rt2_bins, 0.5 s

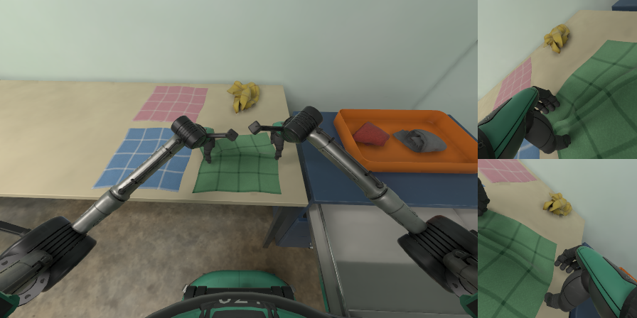R 529 -124 832, -1 0 -100, 100 -1 -1, 55, tips 15 12 124, 21 82 126, 4 82 125, -13 82 122, -27 85 109. L 541 103 798, -1 0 -100, -100 1 1, 57, tips 15 -10 124, 21 -83 125, 4 -81 125, -13 -82 122, -28 -84 109. Base. Head 0 45. Camera 136 0 1284, 61 0 -79, 0 -100 0

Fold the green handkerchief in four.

0 127 129 126 128 128 128 108 128 128 128 128 128 128 128 128 128 128 128 128 128 128 128 132 128 127 128 128 128 106 128 127 128 128 128 128 128 128 128 128 128 128 128 127 128 128 128 128 128 128
